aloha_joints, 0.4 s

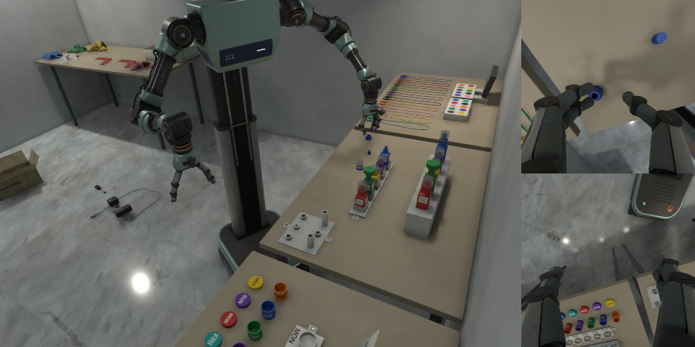R joints 0 37 109 39 -105 -90, 410 -386 222, 0 0 -100, -21 98 0, 126, tips 0 -75 146, 12 74 147, -12 74 147. L joints -39 62 90 59 -51 94, 237 560 71, 0 4 -100, 5 -100 -4, 40, tips 0 29 146, 12 -28 147, -12 -28 147. Torso joints 901. Base. Camera 1404 -583 897, -76 35 -55, 47 88 -9
[-0.677, 1.087, 1.565, 1.038, -0.892, 1.646, 0.32, 0.000, 0.029, 0.146, 0.012, -0.028, 0.147, -0.012, -0.028, 0.147, 0.003, 0.653, 1.908, 0.680, -1.837, -1.576, 1.00, 0.000, -0.075, 0.146, 0.012, 0.074, 0.147, -0.012, 0.074, 0.147, 0.901, 0.000, 0.000, 0.000]

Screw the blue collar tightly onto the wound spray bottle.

[-0.694, 1.058, 1.460, 1.088, -0.824, 1.567, 0.32, 0.000, 0.029, 0.146, 0.012, -0.028, 0.147, -0.012, -0.029, 0.147, 0.004, 0.652, 1.907, 0.679, -1.837, -1.577, 1.00, 0.000, -0.075, 0.146, 0.012, 0.074, 0.147, -0.012, 0.074, 0.147, 0.901, 0.000, 0.000, 0.000]
